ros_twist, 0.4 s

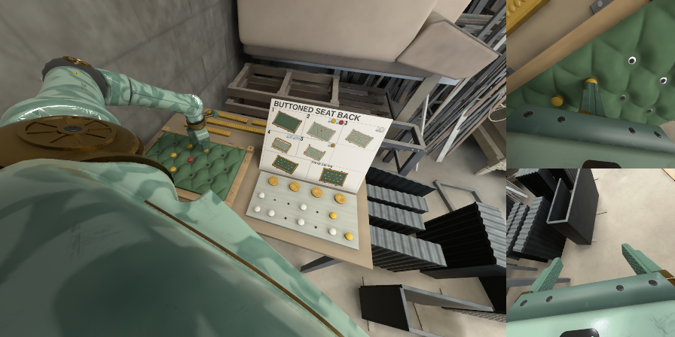R 77 -500 655, 64 -37 -68, -65 -74 -20, 110. L 323 568 917, 0 0 -100, -31 -95 0, 0. Base. Head 43 54. Camera 86 50 1481, 43 40 -81, 68 -73 0

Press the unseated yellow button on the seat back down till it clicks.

right_twist: {linear: {x: 0.000, y: 0.000, z: 0.000}, angular: {x: 0.00, y: 0.00, z: 0.00}}
right_gripper: {position: 0.110}
left_twist: {linear: {x: 0.001, y: 0.000, z: -0.039}, angular: {x: 0.00, y: 0.00, z: 0.00}}
left_gripper: {position: 0.000}
cmd_vel: {linear: {x: 0.000, y: 0.000}, angular: {z: 0.000}}
head: {pan: 0.00, tilt: 0.00}
